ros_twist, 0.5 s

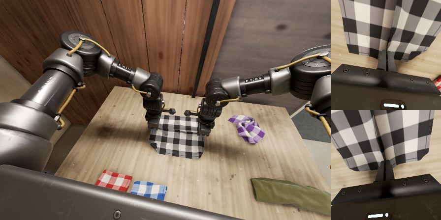R 480 -102 857, 0 0 -100, 100 4 0, 2. L 471 131 858, 0 0 -100, -100 -4 0, 2. Base. Camera 125 15 1445, 63 12 -77, 18 -98 0

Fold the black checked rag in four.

right_twist: {linear: {x: -0.001, y: -0.012, z: 0.088}, angular: {x: 0.00, y: 0.00, z: -0.08}}
right_gripper: {position: 0.000}
left_twist: {linear: {x: 0.019, y: -0.013, z: 0.088}, angular: {x: 0.00, y: -0.01, z: -0.08}}
left_gripper: {position: 0.000}
cmd_vel: {linear: {x: 0.000, y: 0.000}, angular: {z: 0.000}}
